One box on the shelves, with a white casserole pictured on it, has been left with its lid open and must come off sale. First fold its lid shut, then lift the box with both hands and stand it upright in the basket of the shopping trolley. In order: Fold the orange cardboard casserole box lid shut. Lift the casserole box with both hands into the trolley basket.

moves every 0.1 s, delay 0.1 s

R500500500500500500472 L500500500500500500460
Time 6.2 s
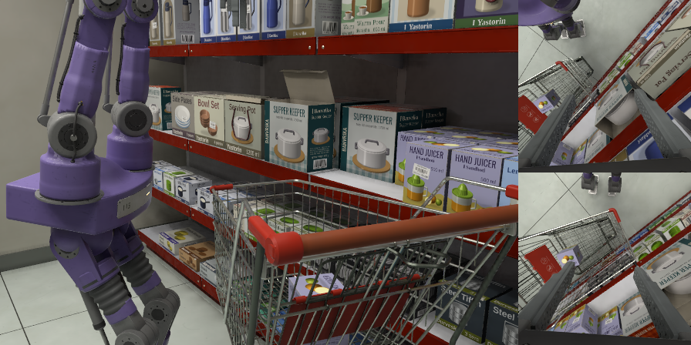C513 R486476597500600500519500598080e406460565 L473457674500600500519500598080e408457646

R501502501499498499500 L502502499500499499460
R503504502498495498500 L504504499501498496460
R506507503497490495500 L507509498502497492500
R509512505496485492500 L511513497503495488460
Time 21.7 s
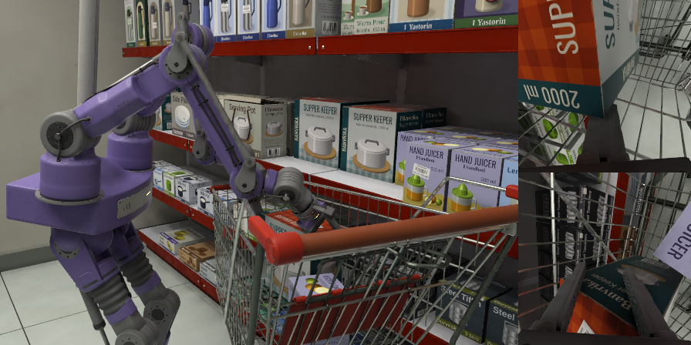C513 R552621559556577531437563455051e455500549 L503623607529592526423538449000e452484615

R492507510 L507508491
R492502510 L507504492
R492500511
hold
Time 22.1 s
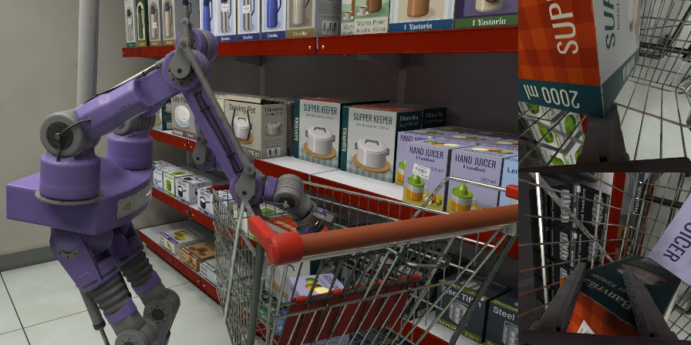C513 R552624559556577531437563455051e456503548 L503626607529592526423538449000e455488613

hold
R492500511
R493502511 L507501491
R493503511 L507503491
R492504510 L507504491
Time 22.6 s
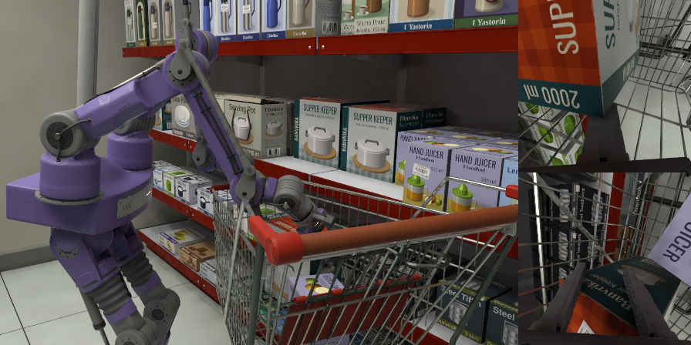C513 R552626559555577531437563455051e457504548 L503627607529592526423538449000e455489613

R492504510 L507504492
R492504511 L507504492
R493503511 L507504492
R493503511 L507504491
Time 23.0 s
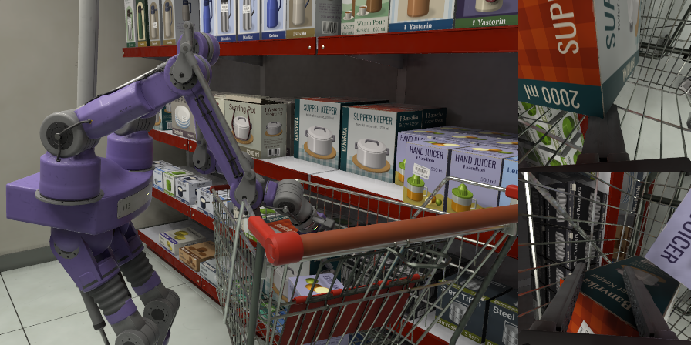C513 R552628559555577531437563455051e458506548 L503629607529592526423538449000e457490612

R492503510 L507504491
R492503510 L506504491
R500500500500500500500 L500499500500500500500
hold
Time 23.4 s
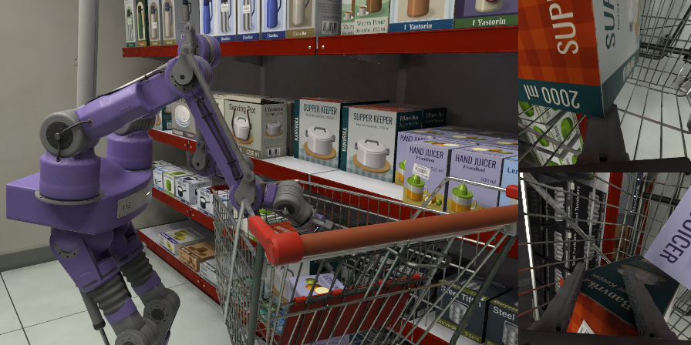C513 R552629559555577532437563455051e458507548 L503630607529592525423538449000e457492612

hold
hold
hold
hold
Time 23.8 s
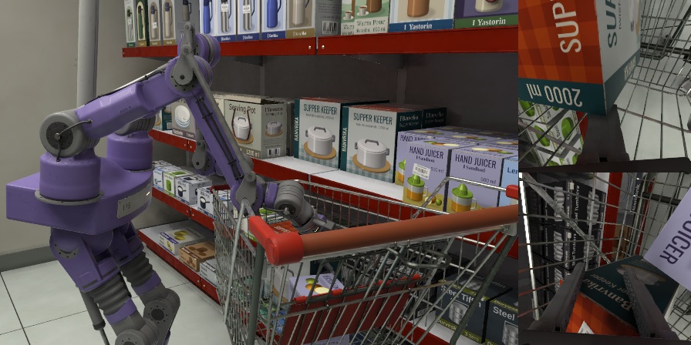C513 R552629559555577531437563455052e458507548 L503630607529592526423538449000e457491612

R501498499 L499499502
R502495498 L498495504
R502484497 L497484504
R501472498 L498473503
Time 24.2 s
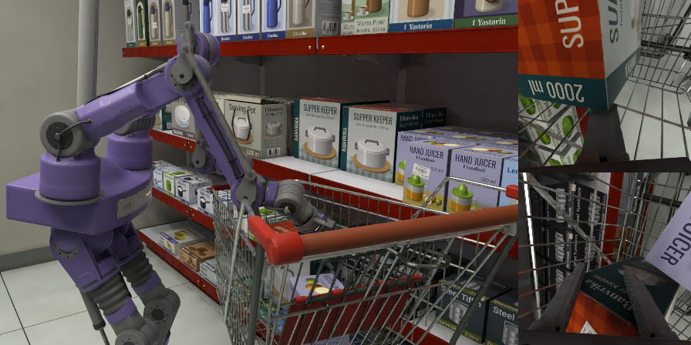C513 R553625558555577531437563455052e457504548 L502627608529592526423538449000e455488614

R500460499 L499460501
R499451499500500500528 L499451500500500500540
R497446498 L497447499500500500540
R495446497 L495446497500500500540
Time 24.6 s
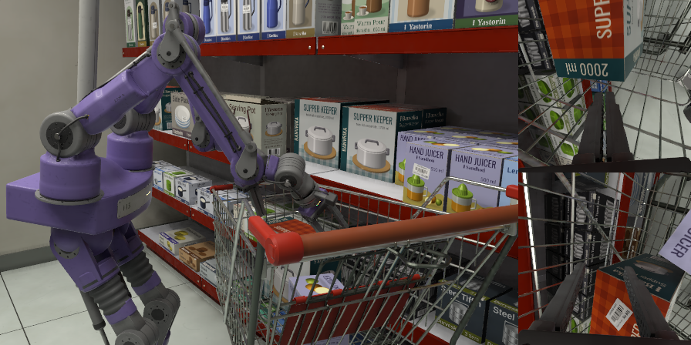C513 R552605558555577531437563455053e448489549 L502607608528592526423538448017e441472623

R493447496 L493447495500500499540
R492449494 L491449494500500499540
R490454493 L490454493500500500534
R490461494 L491461493
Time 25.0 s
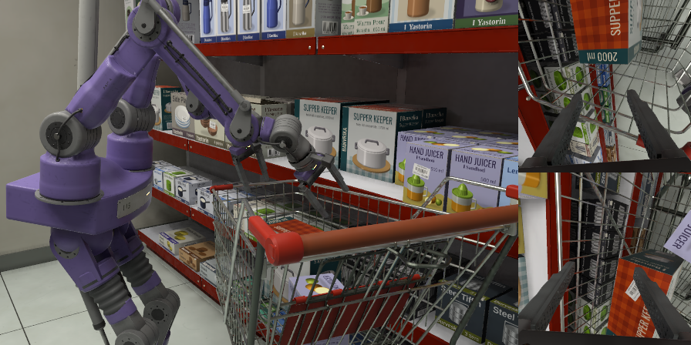C513 R549585556555577531437563455080e438479550 L498587606528592526423538448068e426463631

R493472495 L493472494
R495482496 L495482496
R498492498 L498491498
hold
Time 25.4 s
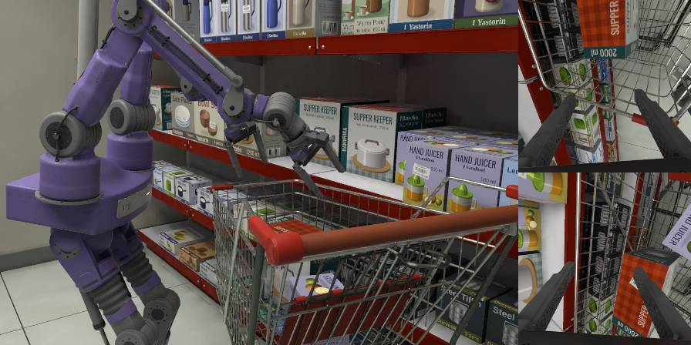C513 R546574554555577531437563455080e428471551 L495575604528592526423538448080e415459638

hold
R500500500
hold
hold
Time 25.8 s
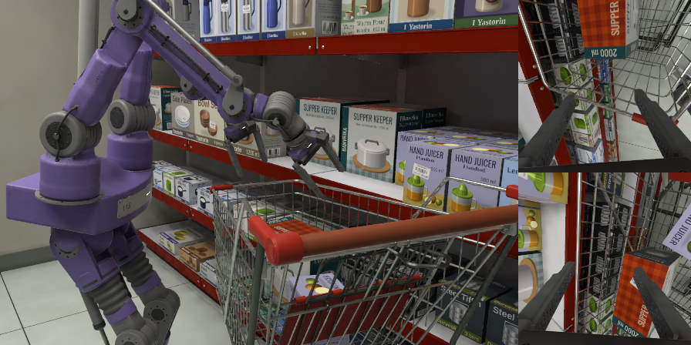C513 R546574554555577531437563455080e428471551 L495575604528592526423538448080e415459638

hold
hold
hold
hold
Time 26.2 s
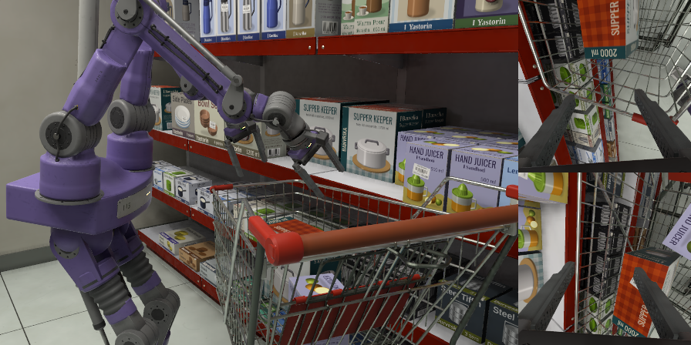C513 R546574554555577531437563455080e428471551 L495575604528592526423538448080e415459638

done
